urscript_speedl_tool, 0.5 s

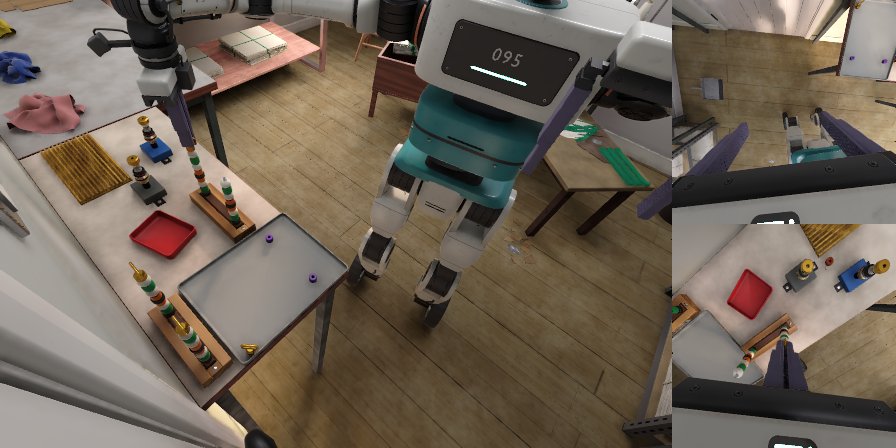R -276 468 568, 0 100 0, -4 0 100, 3. L 338 274 294, 0 100 0, -87 0 49, 128. Base. Camera 667, 6 79 61, 100 -8 0

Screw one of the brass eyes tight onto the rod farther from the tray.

speedl(in_tool([0.000, 0.001, 0.001, 0.00, 0.00, 2.09]), a=5) # right
rq_move(255) # right
speedl(in_tool([0.000, 0.000, 0.000, 0.00, 0.00, 0.00]), a=5) # left
rq_move(0) # left
set_base([0.000, 0.000, 0.000])
